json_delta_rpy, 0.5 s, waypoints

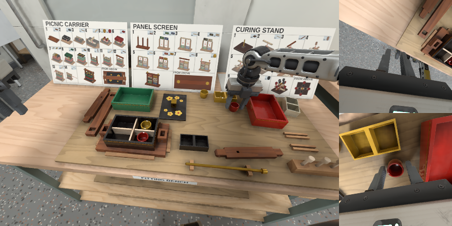R 503 -361 36, 0 0 -100, -27 -96 0, 49. L 439 330 194, -1 0 -100, 0 -100 0, 24. Base. Head -10 46. Camera 119 -14 447, 68 -12 -72, -17 -98 0

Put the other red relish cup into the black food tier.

{"right": {"position": {"x": 0.2, "y": 0.9, "z": 9.3}, "grip": 0.30}, "left": {"position": {"x": 0.0, "y": 0.2, "z": -0.2}}, "head": {"pan": -0.1, "tilt": 0.0}}
